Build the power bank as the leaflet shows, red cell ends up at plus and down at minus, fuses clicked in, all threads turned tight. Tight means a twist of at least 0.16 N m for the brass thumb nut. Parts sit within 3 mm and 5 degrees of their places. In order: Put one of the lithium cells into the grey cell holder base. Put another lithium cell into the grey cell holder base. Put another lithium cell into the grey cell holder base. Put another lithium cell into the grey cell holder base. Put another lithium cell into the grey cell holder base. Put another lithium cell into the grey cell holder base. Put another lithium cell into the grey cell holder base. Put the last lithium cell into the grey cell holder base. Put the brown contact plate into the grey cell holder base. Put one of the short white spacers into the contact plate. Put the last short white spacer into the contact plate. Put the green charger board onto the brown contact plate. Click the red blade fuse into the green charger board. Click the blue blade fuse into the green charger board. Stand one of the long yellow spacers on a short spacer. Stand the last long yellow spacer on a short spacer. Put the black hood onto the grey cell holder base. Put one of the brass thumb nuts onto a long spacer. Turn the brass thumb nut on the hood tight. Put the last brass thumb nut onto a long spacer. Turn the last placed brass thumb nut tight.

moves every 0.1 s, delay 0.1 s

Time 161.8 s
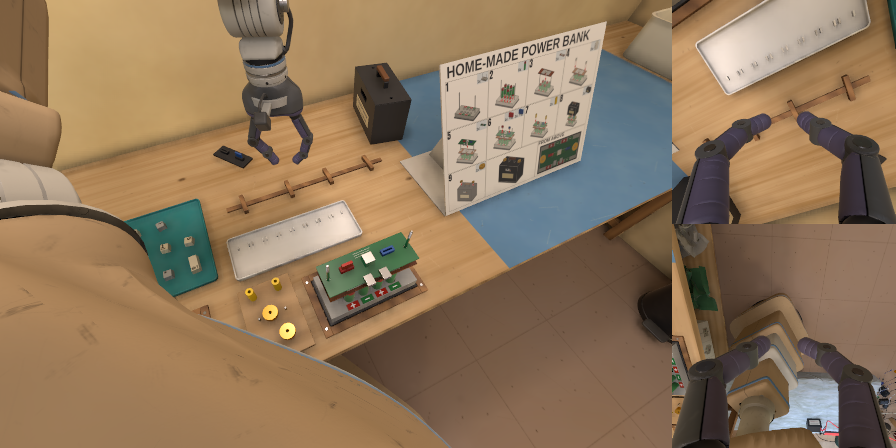C556 R596576250500600500543500410025t500479646i500521647e615489200 L475594353503600494400502492024t500521646i500480646e426509337 E535556

L458501546502464503500
L456508544502464503500
L455516542503465503500
L455527539503466502500
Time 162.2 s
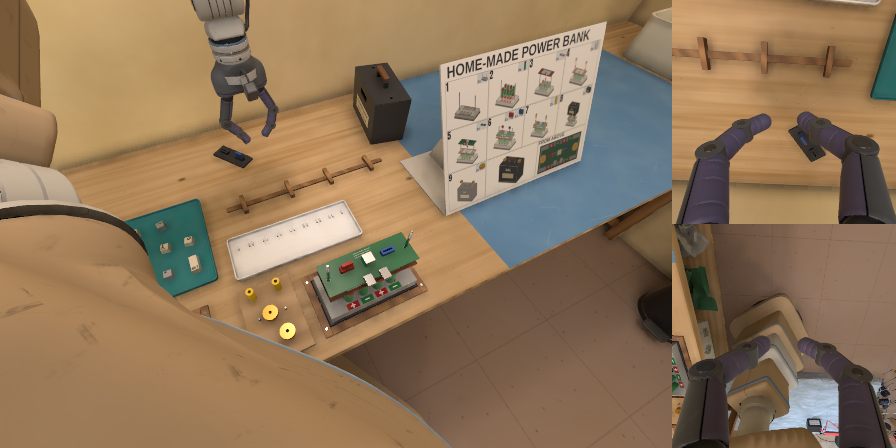C556 R596575250500600500543500410025t500479646i500521647e615489200 L457597372502600496417499444024t500521646i500480646e420513336 E535556

L456536535502468502500
L464539528502475502500
L474536519503483502500
L487526509502490501500
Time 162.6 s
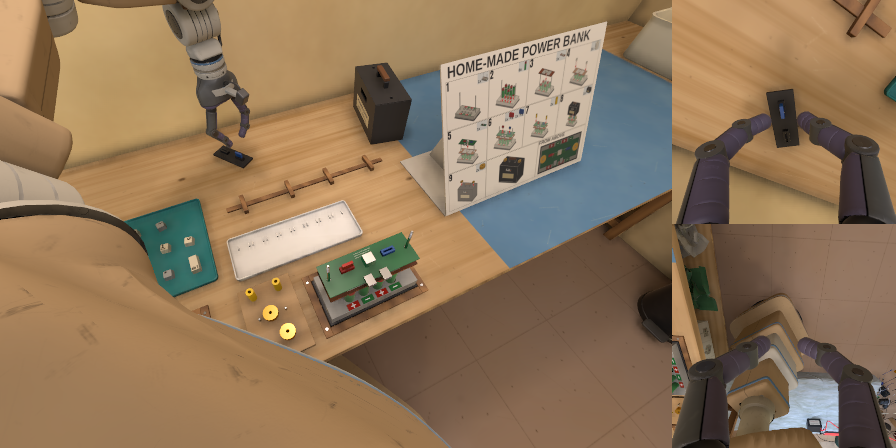C556 R596575250500600500543500410025t500479646i500521647e615489199 L441612385501600498446499416024t500521646i500480646e420523339 E535556

L495516503
L500507500
hold
hold
